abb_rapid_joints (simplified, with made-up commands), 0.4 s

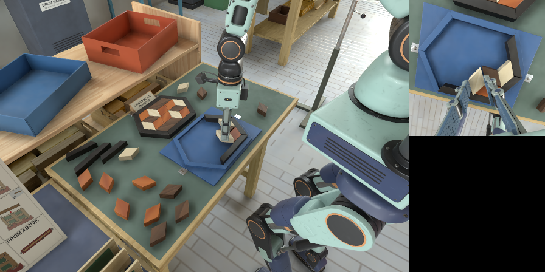R joints -25 41 4 130 -13 9 -6, 336 169 770, -1 1 -100, 72 -69 -1, 33. Torso joints 365. Base. Camera -96 584 1343, 56 -43 -71, -61 -79 0
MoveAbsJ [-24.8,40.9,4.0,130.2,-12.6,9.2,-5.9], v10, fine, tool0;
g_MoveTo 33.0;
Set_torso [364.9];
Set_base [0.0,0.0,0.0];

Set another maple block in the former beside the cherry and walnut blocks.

MoveAbsJ [-24.9,42.4,3.5,130.1,-12.5,7.8,-5.7], v30, fine, tool0;
g_MoveTo 29.3;
